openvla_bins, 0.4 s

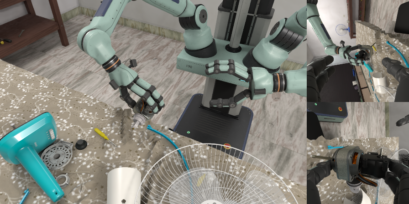R -29 15 848, 56 73 39, 61 -5 -79, 110, tips 0 -68 176, 15 68 178, -15 62 178. L 202 -51 790, -95 5 29, 23 75 62, 120, tips 0 72 177, 15 -70 178, -15 -71 178. Camera 777, -1 -73 -68

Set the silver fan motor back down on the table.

119 141 129 102 77 122 159 128 128 128 128 128 128 128 128 128 128 128 128 128 128 128 201 128 128 128 128 128 128 128 128 128
